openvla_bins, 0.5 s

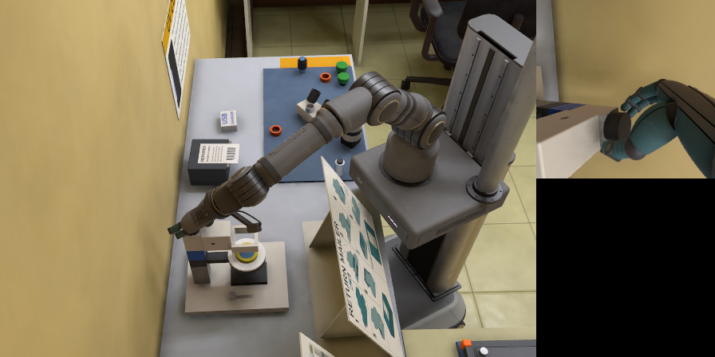R -166 105 1197, -22 19 96, -88 39 -28, 47, tips 13 9 104, 17 70 105, 4 69 105. Base. Camera 1225, -3 -64 -76

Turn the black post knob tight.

129 127 131 124 37 19 149 128 128 128 128 128 128 128 127 128 128 128 128
